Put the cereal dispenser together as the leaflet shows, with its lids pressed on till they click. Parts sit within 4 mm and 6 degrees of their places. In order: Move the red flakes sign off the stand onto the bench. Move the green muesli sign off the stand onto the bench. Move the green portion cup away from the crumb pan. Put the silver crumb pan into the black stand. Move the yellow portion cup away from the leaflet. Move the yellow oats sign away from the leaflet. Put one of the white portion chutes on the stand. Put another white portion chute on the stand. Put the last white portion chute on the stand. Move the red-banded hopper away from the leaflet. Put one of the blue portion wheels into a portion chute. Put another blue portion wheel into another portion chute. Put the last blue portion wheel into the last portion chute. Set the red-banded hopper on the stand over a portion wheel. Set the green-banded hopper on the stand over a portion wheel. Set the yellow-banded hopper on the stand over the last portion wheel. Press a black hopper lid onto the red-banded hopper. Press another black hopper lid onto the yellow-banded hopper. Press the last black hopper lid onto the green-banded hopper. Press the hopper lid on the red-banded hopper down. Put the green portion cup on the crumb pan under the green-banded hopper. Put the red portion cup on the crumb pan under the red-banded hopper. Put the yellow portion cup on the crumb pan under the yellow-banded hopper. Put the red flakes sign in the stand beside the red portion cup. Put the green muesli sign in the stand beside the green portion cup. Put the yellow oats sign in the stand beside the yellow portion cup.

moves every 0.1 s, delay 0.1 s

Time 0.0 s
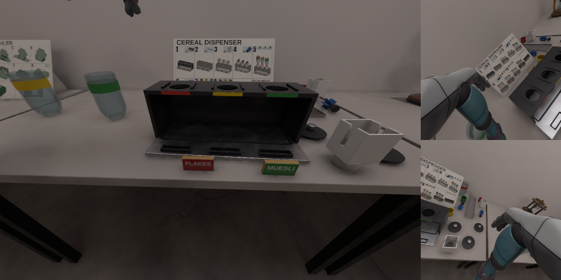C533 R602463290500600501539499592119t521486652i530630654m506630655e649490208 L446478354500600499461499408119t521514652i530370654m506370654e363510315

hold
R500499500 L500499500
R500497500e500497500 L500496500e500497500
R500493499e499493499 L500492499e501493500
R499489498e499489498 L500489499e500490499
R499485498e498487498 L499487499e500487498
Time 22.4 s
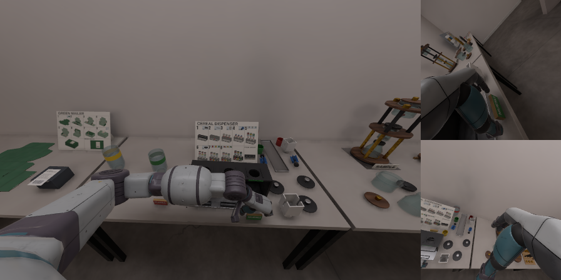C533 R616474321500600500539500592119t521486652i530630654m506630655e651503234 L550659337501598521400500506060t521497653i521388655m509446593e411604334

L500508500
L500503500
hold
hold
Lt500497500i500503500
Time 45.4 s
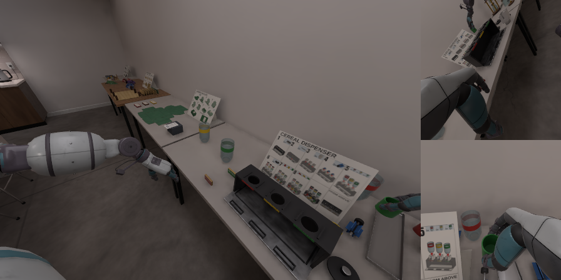C533 R673620328487587548596499528048t522521653i530589655m506591655e662554182 L443642374501598522400499508060t521497653i521388654m509446593e341549295

R465464480500495501500
R457470487499495501500
R451478495499495501500
R447484503500494501500
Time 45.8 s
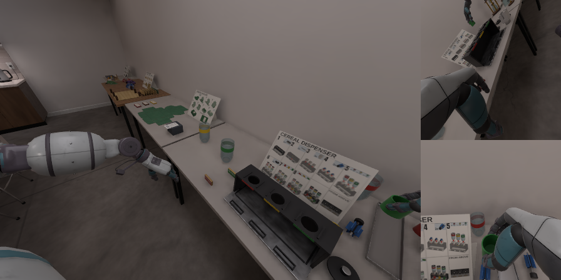C533 R658606320483587547594499534048t522521653i530589655m506591655e661549172 L443642374501598522400499508060t521497653i521388654m509446593e341549295

R445491508500494500500e503501517
R445495511499494500500
R445497513499494501500
R445499514499493501500
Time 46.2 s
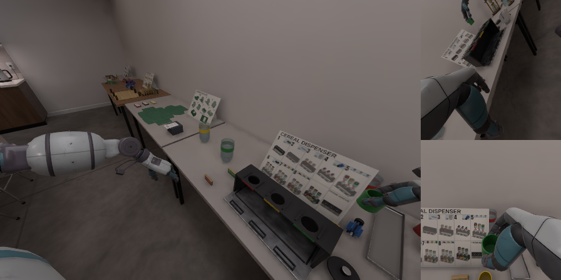C533 R632602324479587545590499543048t522521653i530589655m506591655e662550180 L443642374501598522400499508060t521497653i521388654m509446593e341549295

R446500515500493500500
R446500515500493500500e502508537
R446500515500494501500e501506540
R446499515500494501500
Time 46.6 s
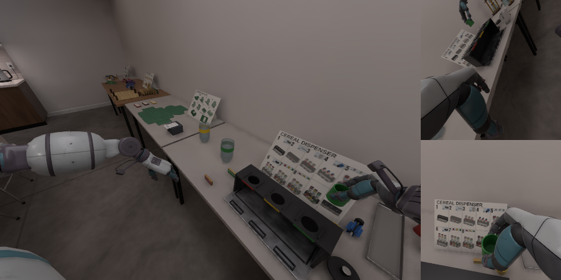C533 R611602329475587543586499550048t522521653i530589655m506591655e663553192 L443642374501598522400499508060t521497653i521388654m509446593e341549295

R446501515500493501500
R446501515500493500500
R446501515500493500500
R446500515500493500500e489508551
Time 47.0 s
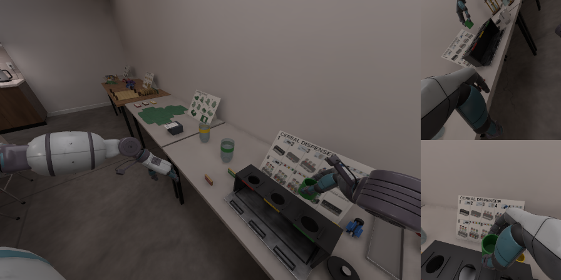C533 R588602335471587541581500558048t522521653i530589655m506591655e662558211 L443642374501598522400499508060t521497653i521388654m509446593e341549295

R446500515500493500500e488506551
R445499515500493500500e485507552
R445500515499493501500e482509551
R447500516500493501500e478508550
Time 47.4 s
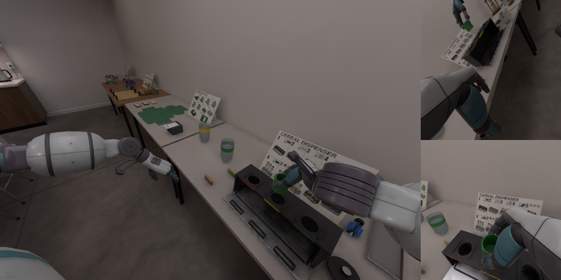C533 R565602341467587538575500566048t522521653i530589655m506591655e657561232 L443642374501598522400499508060t521497653i521388654m509446593e341549295

R448502517500494500500e476508550
R448504520500494500500e473508550
R449505524500493500500
R452507527500493500500
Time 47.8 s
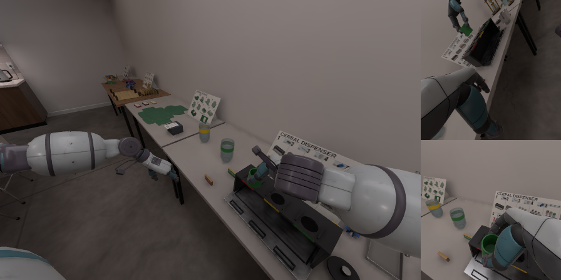C533 R540603351463587533568500574048t522521653i530589655m506591655e643566259 L443642374501598522400499508060t521497653i521388654m509446593e341549295

R455509530501494500500
R457511533501494501500
R460514536500494501500
R464516539501494500500
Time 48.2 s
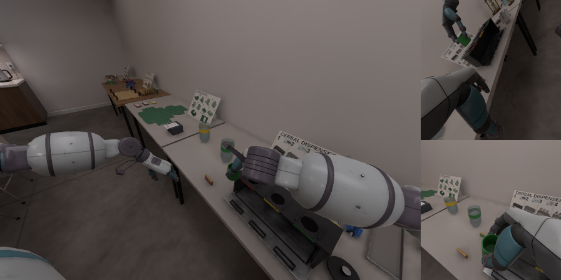C533 R523607362461587530562501579048t522521653i530589655m506591655e633569272 L443643374501598522400499508060t521497653i521388654m509446593e341549295

R468518542501495500500
R471519543501495501500
R473520545501495501500
R475521545501495500500
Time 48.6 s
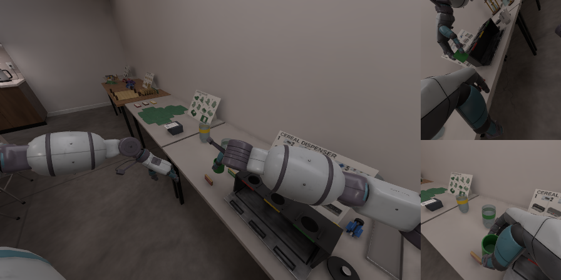C533 R509615380458587527555501584048t522521653i530589655m506591655e620572284 L443643374501598522400499508060t521497653i521388654m509446593e341549295

R476521546501495500500
R476521546501495501500
R476521546501496501500
R477521546501497500500
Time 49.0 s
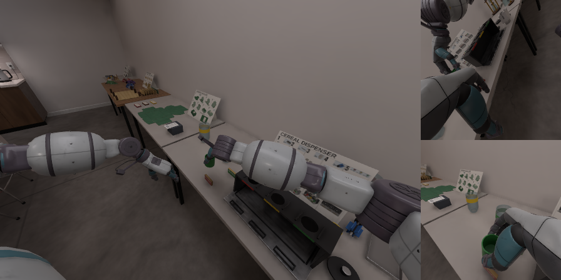C533 R498624399456587523548501588048t522521653i530589655m506591655e605575294 L443643374501598522400499508060t521497653i521388654m509446593e341549295

R477522546502497500500
R477523546502497500500
R477525544501497500500
R479526541501497500500
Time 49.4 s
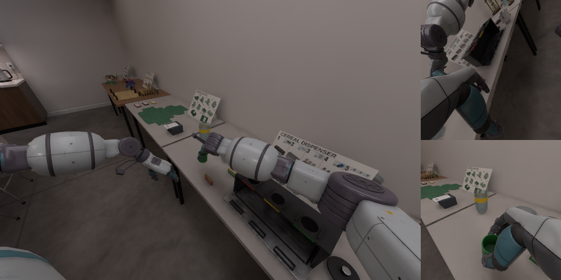C533 R486634420455587520543501590048t522521653i530589655m506591655e582578304 L443642374501598522400499508060t521497653i521388654m509446593e341549295

R484529533
R490530524
R496527512
R500522504
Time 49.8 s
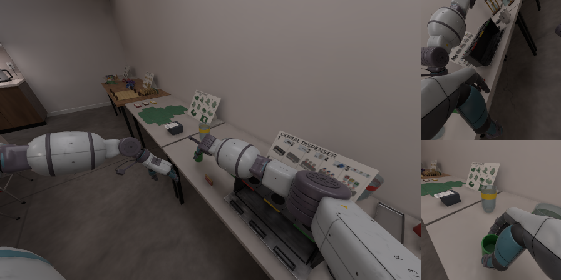C533 R480646430455587519541501591048t522521653i530589655m506591655e567582307 L443643374501598522400499508060t521497653i521388654m509446593e341549295

R503513500t500515498m501493498
R503505500501500500500
hold
hold
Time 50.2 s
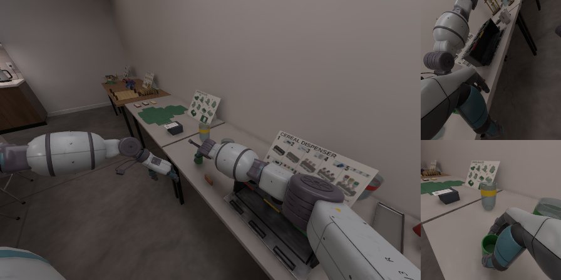C533 R480650431455587520541500591048t522521653i530589654m506590655e566584307 L443642374501598522400499508060t521497653i521388654m509446593e341549295

hold
R500508501500500499500
R500516501499500498500
R500515501
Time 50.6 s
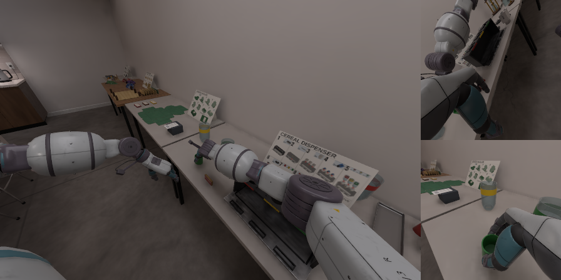C533 R480652431455587520541500591048t522521653i530589654m506590655e566584307 L443642374501598522400499508060t521497653i521388654m509446593e341549295

R500508501
R500504500
R500504499
R500503500
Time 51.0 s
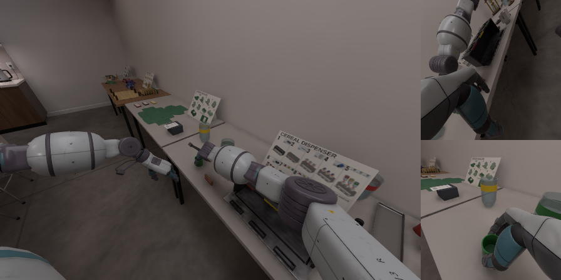C533 R480656431456588519541500591048t522521653i530589654m506590655e564586306 L443643374501598522400499508060t521497653i521388654m509446593e341549295

R500503500
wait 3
Rt501508499i500496499m500496499
Rt499500500i500499500m500499500
Rt500499500i500501500m500501500
hold
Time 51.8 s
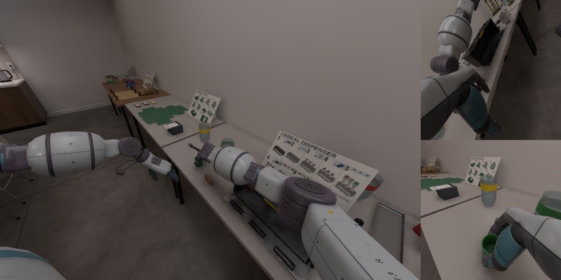C533 R480656431456588520541500591050t522519654i530590655m507591655e563586306 L443643374501598522400499508060t521497653i521388654m509446593e341549295

Rt500499500i500501500m500501500
Ri500501500m500501500
Rt500496500i500506500m500506500
Rt500492500i500510500m500509500
Rt500491500i500512500m500511500
Ri500510500m499509500
